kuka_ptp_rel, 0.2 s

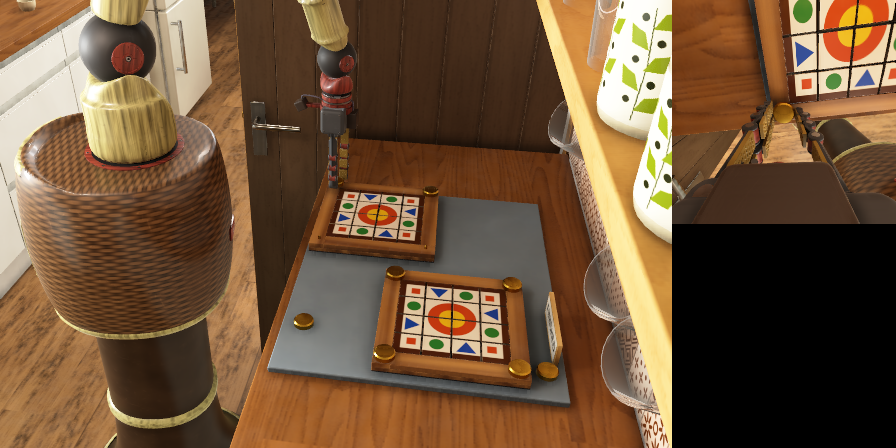R joints -29 13 49 99 0 19 44, 417 215 62, -1 -1 -100, -25 -97 1, 34. Torso joints 417. Base. Camera 385 -1160 843, 2 83 -55, 100 -2 0

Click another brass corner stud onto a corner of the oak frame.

PTP_REL {A1 -0.08, A2 0.30, A3 0.21, A4 -0.12, A5 -0.01, A6 -0.39, A7 0.09}
GRIP(24.0)
